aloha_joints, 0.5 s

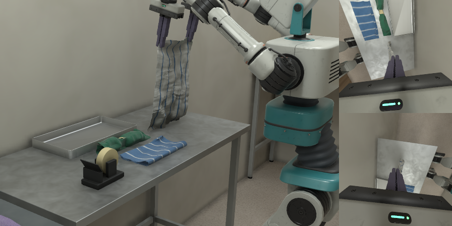R joints 118 15 -85 51 -82 106 129, 585 -135 1184, 20 3 -98, -98 2 -20, 2. L joints 128 5 -113 45 -55 94 125, 588 79 1183, 20 -4 -98, 98 -2 20, 3. Torso joints 335. Base. Camera -444 1627 1446, 51 -81 -28, -84 -54 3
[2.242, 0.089, -1.973, 0.781, -0.965, 1.645, 2.181, 0.02, 2.055, 0.265, -1.483, 0.894, -1.424, 1.848, 2.254, 0.02, 0.335, 0.000, 0.000, 0.000]

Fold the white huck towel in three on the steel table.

[2.204, -0.056, -1.978, 0.448, -0.998, 1.713, 2.027, 0.04, 2.093, 0.167, -1.496, 0.675, -1.470, 1.830, 2.120, 0.04, 0.335, 0.000, 0.000, 0.000]
